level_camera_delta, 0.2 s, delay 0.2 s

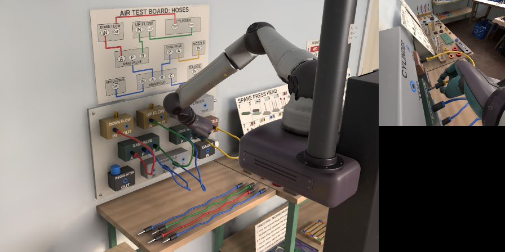R 38 552 1381, -12 78 61, 99 13 3, 0, tips 3 35 123, 19 54 125, 6 45 62, -10 43 56, -22 42 51. Base. Camera 1604, 0 35 94, 100 0 0

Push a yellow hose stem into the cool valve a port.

R499500501500500500500t510528489i503474486m500500501r500500500l500500501 B500500500
